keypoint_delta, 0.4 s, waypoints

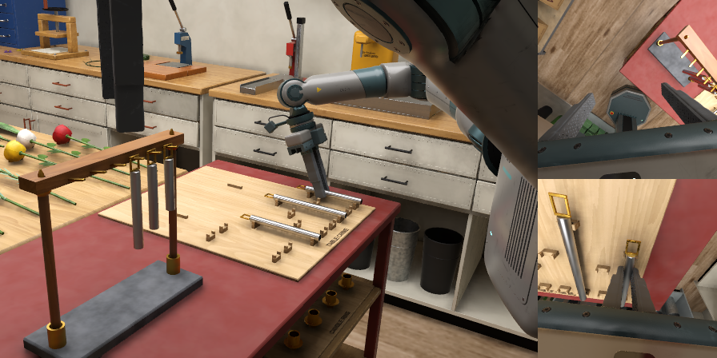R 159 521 1324, 34 92 -20, 50 0 87, 14. L -144 132 564, 0 100 0, -35 0 94, 128. Base. Camera 550, 2 35 94, 100 -5 0

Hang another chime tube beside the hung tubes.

R492431466491506522477506498 L500500500 B500500500
